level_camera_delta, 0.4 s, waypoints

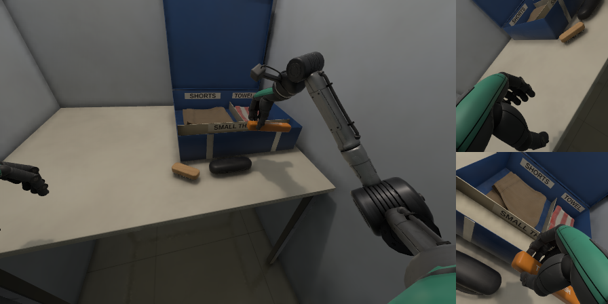R 118 259 497, -7 100 -2, -29 0 96, 25, tips 15 27 124, 21 68 125, 4 67 125, -12 67 122, -28 65 109. L -349 299 176, 2 99 13, -23 13 -97, 62, tips 15 -8 124, 21 -85 126, 4 -86 125, -13 -86 122, -28 -88 109. Base. Head -22 24. Camera 432, 6 61 79, 100 -10 0

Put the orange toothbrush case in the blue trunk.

R573514617499501506485t499515496i500492498m500496499r500497499l500500500 L500500500500500500501t500501500i500500500m500500500r500501500l500500500 B500500500
